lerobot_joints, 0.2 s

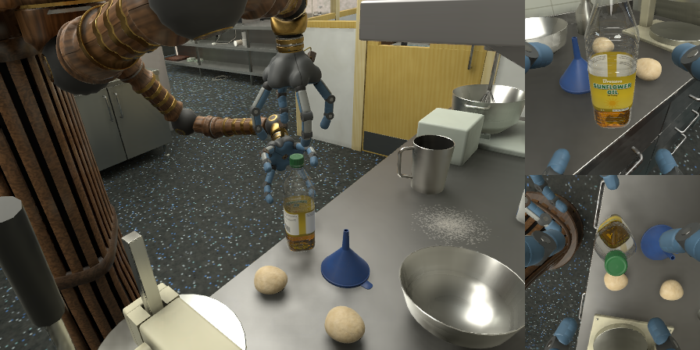R joints 68 105 -86 130 103 -83 155, 515 -284 350, 0 0 -100, -5 -100 0, 135, tips 0 -78 178, 77 0 179, 0 77 179, -77 0 179. L joints 43 34 -86 97 -79 58 -115, 538 -173 138, -19 -95 -26, -73 -4 68, 164, tips 0 92 179, 92 0 179, 0 -92 179, -92 0 179. Torso joints 480. Camera 224 -1056 672, 22 85 -48, 95 -29 -8
{"right_j1.pos": 68.1, "right_j2.pos": 104.8, "right_j3.pos": -86.5, "right_j4.pos": 130.4, "right_j5.pos": 103.2, "right_j6.pos": -83.0, "right_j7.pos": 155.0, "right_grip.pos": 69, "right_thumb_x.pos": 0.0, "right_thumb_y.pos": -77.6, "right_thumb_z.pos": 178.4, "right_index_x.pos": 77.1, "right_index_y.pos": 0.0, "right_index_z.pos": 178.7, "right_middle_x.pos": 0.0, "right_middle_y.pos": 77.1, "right_middle_z.pos": 178.7, "right_ring_x.pos": -77.0, "right_ring_y.pos": 0.0, "right_ring_z.pos": 178.8, "left_j1.pos": 43.5, "left_j2.pos": 34.0, "left_j3.pos": -86.1, "left_j4.pos": 97.4, "left_j5.pos": -79.3, "left_j6.pos": 58.2, "left_j7.pos": -115.4, "left_grip.pos": 84, "left_thumb_x.pos": 0.0, "left_thumb_y.pos": 91.8, "left_thumb_z.pos": 178.7, "left_index_x.pos": 92.1, "left_index_y.pos": 0.0, "left_index_z.pos": 178.8, "left_middle_x.pos": 0.0, "left_middle_y.pos": -92.1, "left_middle_z.pos": 178.8, "left_ring_x.pos": -92.1, "left_ring_y.pos": 0.0, "left_ring_z.pos": 178.8, "t1.pos": 480.3}

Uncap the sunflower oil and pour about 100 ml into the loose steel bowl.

{"right_j1.pos": 68.1, "right_j2.pos": 104.8, "right_j3.pos": -86.4, "right_j4.pos": 130.4, "right_j5.pos": 103.3, "right_j6.pos": -83.0, "right_j7.pos": 155.0, "right_grip.pos": 69, "right_thumb_x.pos": 0.0, "right_thumb_y.pos": -77.7, "right_thumb_z.pos": 178.4, "right_index_x.pos": 77.2, "right_index_y.pos": 0.0, "right_index_z.pos": 178.5, "right_middle_x.pos": 0.0, "right_middle_y.pos": 77.2, "right_middle_z.pos": 178.5, "right_ring_x.pos": -77.2, "right_ring_y.pos": 0.0, "right_ring_z.pos": 178.5, "left_j1.pos": 43.4, "left_j2.pos": 34.0, "left_j3.pos": -86.2, "left_j4.pos": 97.5, "left_j5.pos": -79.3, "left_j6.pos": 58.2, "left_j7.pos": -115.3, "left_grip.pos": 84, "left_thumb_x.pos": 0.0, "left_thumb_y.pos": 92.1, "left_thumb_z.pos": 179.3, "left_index_x.pos": 92.7, "left_index_y.pos": 0.0, "left_index_z.pos": 178.6, "left_middle_x.pos": 0.0, "left_middle_y.pos": -92.7, "left_middle_z.pos": 178.6, "left_ring_x.pos": -92.7, "left_ring_y.pos": 0.0, "left_ring_z.pos": 178.6, "t1.pos": 480.3}
